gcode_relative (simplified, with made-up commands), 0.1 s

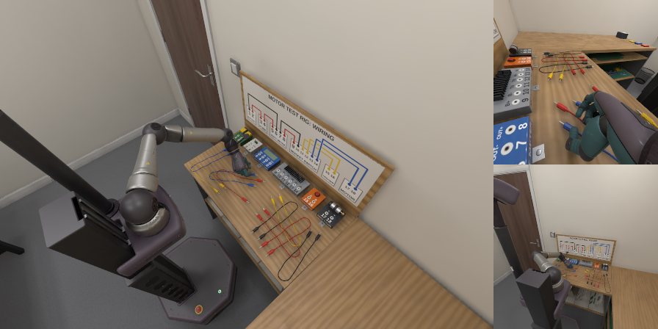R 572 60 856, 39 -31 -87, -62 -79 1, 10, tips 18 29 106, 18 65 108, 6 44 74, -10 40 66, -22 40 59. Base. Camera 174 -523 1862, 33 50 -80, 78 -62 -7

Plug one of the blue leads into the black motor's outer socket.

G91 G1 X0.3 Y-1.4 Z-6.0 A-0.4 B-0.2 C0.3 S10.1
